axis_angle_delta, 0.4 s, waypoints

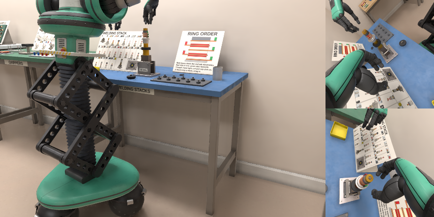R 478 -68 1073, 0 -1 -100, 46 89 -1, 37, tips 15 21 124, 24 73 125, 6 73 125, -10 40 66, -22 39 59. L 455 216 1040, 0 0 -100, 0 100 0, 36, tips 15 -21 124, 24 -73 126, 6 -72 125, -10 -40 66, -21 -39 60. Base. Camera -790 -1147 1049, 76 58 -30, 61 -79 -1

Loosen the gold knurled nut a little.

right position: -0.7 2.3 -0.7; rotation: 0.06 -0.04 -1.00 4.7; gripper: 4.0; thumb: 0.0 -0.2 0.0; index: 0.0 0.1 0.0; middle: 0.0 0.1 0.0; ring: 0.0 0.1 0.0; little: 0.0 0.0 0.1
left position: 0.0 0.0 0.0; gripper: 3.6; thumb: 0.0 0.0 0.0; ring: 0.0 0.0 0.0; little: 0.0 0.0 0.0
base: 0.0 0.0 0.0
